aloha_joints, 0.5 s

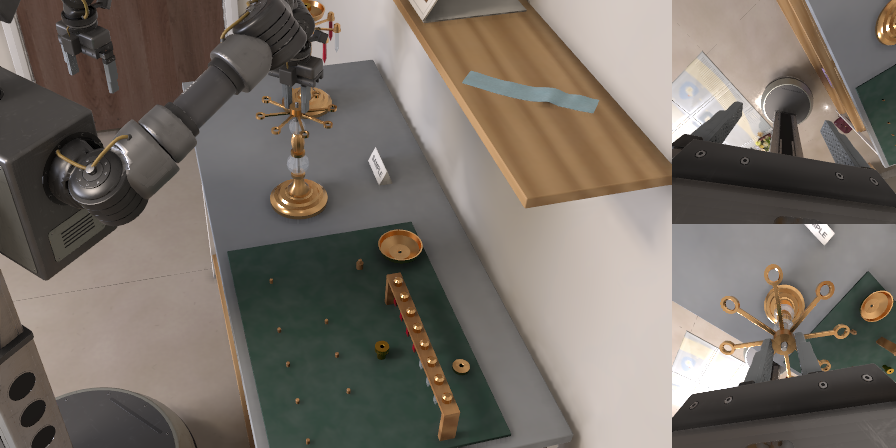R joints 116 15 -125 71 -71 32 -45, 635 -217 282, 2 0 -100, 15 -99 0, 31. L joints 135 20 -102 130 -64 34 -157, 368 120 364, 0 0 -100, 0 -100 0, 110. Torso joints 764. Base. Camera -570 -1138 1312, 61 41 -68, 57 -82 1
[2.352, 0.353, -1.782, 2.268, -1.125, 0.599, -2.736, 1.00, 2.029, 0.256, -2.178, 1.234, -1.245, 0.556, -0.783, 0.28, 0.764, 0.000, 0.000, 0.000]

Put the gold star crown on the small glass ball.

[2.352, 0.354, -1.782, 2.268, -1.125, 0.598, -2.738, 1.00, 1.992, 0.265, -2.172, 1.246, -1.221, 0.522, -0.767, 0.00, 0.764, 0.000, 0.000, 0.000]
